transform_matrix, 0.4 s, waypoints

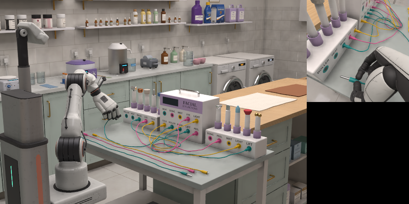R 649 398 53, 41 24 -88, 8 -97 -23, 0, tips 24 52 155, 27 78 157, 9 64 89, -15 61 79, -31 59 72. Base. Camera -1011 -1597 746, 69 69 -22, 70 -71 0
matrix: 0.908 0.075 0.412 0.649 -0.029 -0.970 0.242 0.398 0.418 -0.232 -0.878 0.053; gripper: 0.000; thumb: 0.024 0.052 0.155; index: 0.027 0.078 0.157; middle: 0.009 0.064 0.089; ring: -0.015 0.061 0.079; little: -0.031 0.059 0.072
base: 0.000 0.000 0.000

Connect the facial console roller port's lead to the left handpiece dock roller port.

matrix: 0.902 0.004 0.431 0.694 -0.100 -0.971 0.218 0.400 0.419 -0.240 -0.876 0.041; thumb: 0.025 0.060 0.150; index: 0.027 0.071 0.153; middle: 0.009 0.063 0.090; ring: -0.015 0.062 0.079; little: -0.030 0.059 0.072
